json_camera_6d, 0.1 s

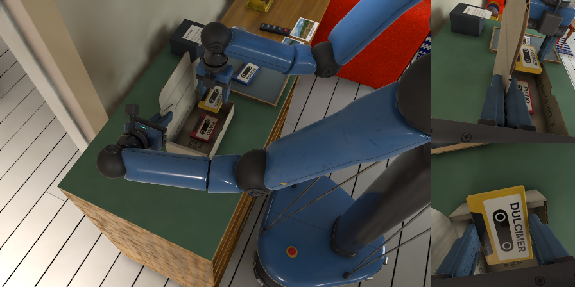R -4 -151 1037, -2 52 86, 92 34 -19, 63. L -135 -74 921, 41 -52 75, 90 36 -25, 7. Base. Camera 903, 0 -52 -85
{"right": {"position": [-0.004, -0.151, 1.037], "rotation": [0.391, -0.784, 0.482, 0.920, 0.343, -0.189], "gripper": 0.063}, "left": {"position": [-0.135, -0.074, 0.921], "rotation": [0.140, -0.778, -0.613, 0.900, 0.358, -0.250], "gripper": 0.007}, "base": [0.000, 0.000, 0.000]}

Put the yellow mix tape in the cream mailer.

{"right": {"position": [-0.023, -0.110, 1.014], "rotation": [0.382, -0.787, 0.484, 0.924, 0.326, -0.200], "gripper": 0.060}, "left": {"position": [-0.135, -0.074, 0.921], "rotation": [0.140, -0.781, -0.609, 0.900, 0.357, -0.250], "gripper": 0.000}, "base": [0.000, 0.000, 0.000]}
